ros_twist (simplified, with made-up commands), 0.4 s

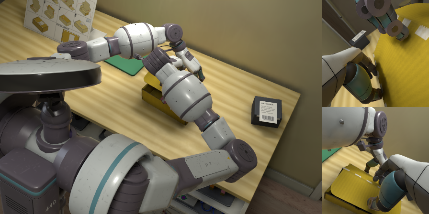R 686 -3 1009, 3 0 -100, 99 -15 3, 51, tips 21 22 153, 30 93 154, 5 93 155. L 827 -28 888, -1 -1 -100, 2 100 -1, 40, tips 21 -27 153, 29 -88 155, 5 -88 155. Base. Camera -307 -491 2206, 55 29 -78, 50 -87 3

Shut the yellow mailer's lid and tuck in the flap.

right_twist: {linear: {x: 0.001, y: 0.009, z: -0.039}, angular: {x: -0.08, y: -0.59, z: 0.01}}
right_gripper: {position: 0.050}
right_thumb: {thumb_x: 0.000, thumb_y: 0.000, thumb_z: 0.000}
right_index: {index_x: 0.000, index_y: 0.000, index_z: 0.000}
right_middle: {middle_x: 0.000, middle_y: 0.000, middle_z: 0.000}
left_twist: {linear: {x: -0.010, y: 0.013, z: 0.000}, angular: {x: 0.00, y: 0.00, z: 0.02}}
left_gripper: {position: 0.040}
left_thumb: {thumb_x: 0.000, thumb_y: 0.000, thumb_z: 0.000}
left_index: {index_x: 0.002, index_y: -0.001, index_z: -0.002}
left_middle: {middle_x: 0.000, middle_y: 0.000, middle_z: 0.000}
cmd_vel: {linear: {x: 0.000, y: 0.000}, angular: {z: 0.000}}
